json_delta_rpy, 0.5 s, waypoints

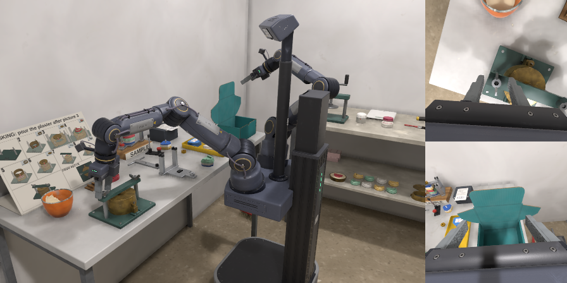R 274 -280 334, 82 0 -57, 0 -100 0, 110. L 327 705 117, 19 4 -98, 27 -96 1, 45. Base. Camera -522 1384 677, 49 -80 -35, -85 -52 -1

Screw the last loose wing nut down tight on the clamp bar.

{"right": {"position": {"x": 0.5, "y": 0.3, "z": -0.1}}, "left": {"position": {"x": -17.6, "y": 8.8, "z": 0.7}, "rotation": {"roll": -2.7, "pitch": 10.6, "yaw": 0.6}}, "base": {"forward": -0.1, "left": 0.0, "turn_left": 0.0}}
